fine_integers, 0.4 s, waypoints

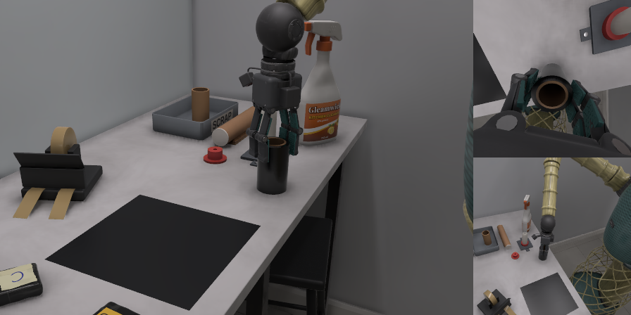R 571 29 89, -1 0 -100, -6 -100 0, 60. Base. Camera -91 628 440, 73 -56 -39, -60 -80 2
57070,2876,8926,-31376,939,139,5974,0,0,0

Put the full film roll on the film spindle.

58354,1913,22897,-31382,949,124,5811,0,0,2
